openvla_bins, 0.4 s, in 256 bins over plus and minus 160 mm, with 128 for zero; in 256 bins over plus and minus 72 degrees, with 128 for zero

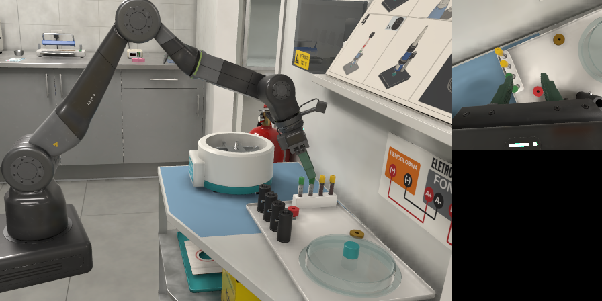R 215 49 1152, 41 88 24, -9 30 -95, 50. Base. Camera 532, 5 -95 -32

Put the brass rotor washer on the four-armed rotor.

177 171 86 128 135 127 115 128 128 128
